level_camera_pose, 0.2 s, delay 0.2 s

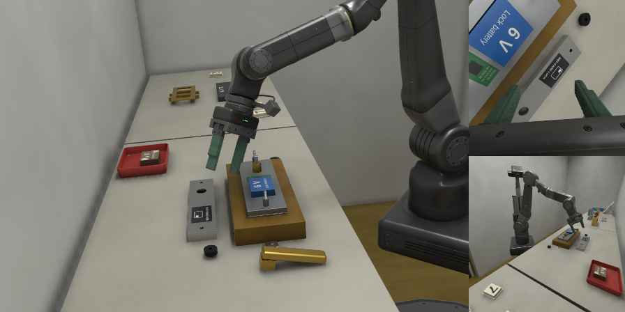R -61 434 987, -34 88 -34, -52 -47 -71, 75. Base. Camera 1394, -3 39 92, 100 9 0
R485609497466588466448453429075 B500500500

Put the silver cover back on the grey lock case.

R472616499492583444408472473075
